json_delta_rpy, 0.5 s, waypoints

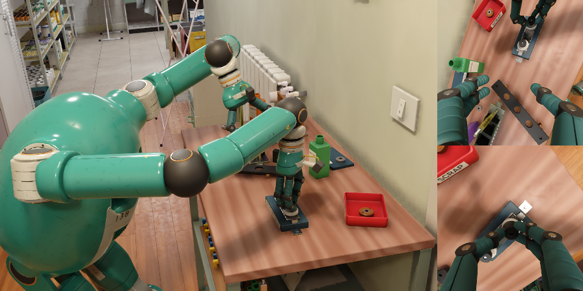R 567 51 59, 0 0 -100, -27 -96 0, 13, tips 0 -16 145, 12 14 147, -12 15 147. L 442 200 171, 40 -3 -91, -65 -72 -26, 69, tips 0 44 146, 12 -43 146, -12 -43 147. Base. Camera 752 -947 688, -31 85 -42, 95 31 -6

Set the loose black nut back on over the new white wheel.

{"right": {"position": {"x": -0.1, "y": 0.1, "z": -0.2}, "rotation": {"roll": 0.0, "pitch": -0.1, "yaw": -0.1}, "grip": 0.23, "thumb": {"thumb_x": 0.0, "thumb_y": -7.1, "thumb_z": 0.1}, "index": {"index_x": 0.0, "index_y": 8.7, "index_z": 0.0}, "middle": {"middle_x": 0.0, "middle_y": 7.7, "middle_z": 0.0}}, "left": {"position": {"x": 0.2, "y": 0.0, "z": -0.1}, "thumb": {"thumb_x": 0.0, "thumb_y": 0.2, "thumb_z": 0.0}, "index": {"index_x": 0.0, "index_y": -0.4, "index_z": 0.0}, "middle": {"middle_x": 0.0, "middle_y": -0.1, "middle_z": 0.0}}, "base": {"forward": -0.2, "left": 0.0, "turn_left": 0.0}}
